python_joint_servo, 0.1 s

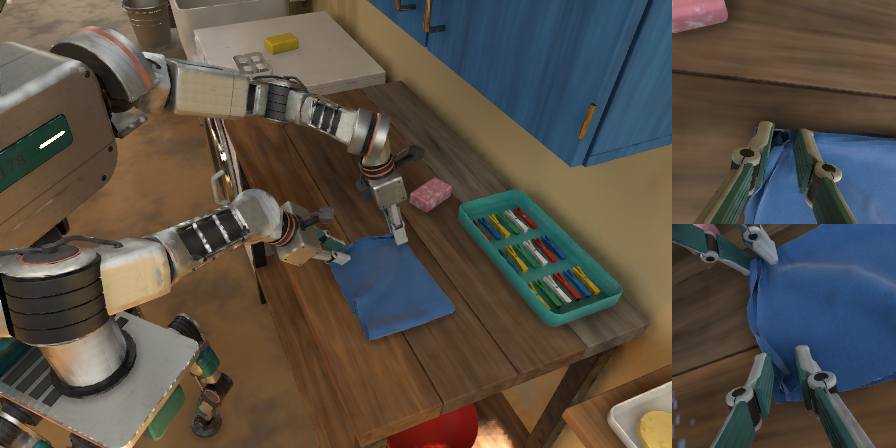R joints 100 -13 -113 77 -123 38 -116, 551 288 35, 35 59 -73, 66 -71 -26, 22. L joints 62 47 -50 95 97 -123 117, 643 397 31, 25 13 -96, 63 -77 6, 22. Torso joints 257. Camera 841 -386 792, -30 67 -68, 92 40 0
right.servo_j([1.746, -0.232, -1.979, 1.344, -2.138, 0.657, -2.029])
right.gripper.move(0.022)
left.servo_j([1.077, 0.812, -0.867, 1.653, 1.687, -2.149, 2.036])
left.gripper.move(0.022)
torso.move(0.257)

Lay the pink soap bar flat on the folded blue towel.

right.servo_j([1.739, -0.247, -1.968, 1.340, -2.156, 0.676, -2.023])
left.servo_j([1.107, 0.806, -0.910, 1.641, 1.724, -2.221, 2.089])
